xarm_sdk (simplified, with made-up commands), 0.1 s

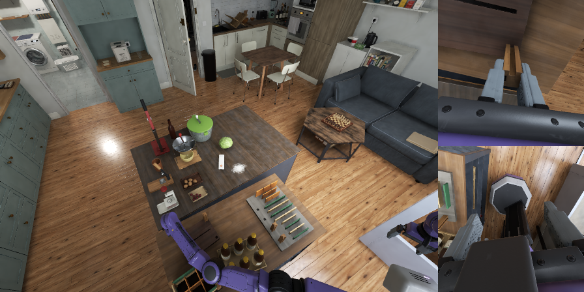R 401 -240 413, 0 0 -100, -35 -94 0, 94. L 181 838 109, 0 1 -100, -80 59 1, 23. Base. Camera -82 421 1315, 64 25 -73, 33 -94 -3
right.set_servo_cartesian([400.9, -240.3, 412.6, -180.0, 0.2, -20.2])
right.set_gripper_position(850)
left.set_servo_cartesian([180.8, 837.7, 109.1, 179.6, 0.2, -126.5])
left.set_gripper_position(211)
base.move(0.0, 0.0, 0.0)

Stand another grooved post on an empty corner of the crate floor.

right.set_servo_cartesian([401.2, -240.0, 412.5, -180.0, 0.2, -20.2])
left.set_servo_cartesian([180.6, 837.8, 106.9, 179.7, 0.2, -126.4])
left.set_gripper_position(0)
base.move(0.1, 0.0, 0.0)
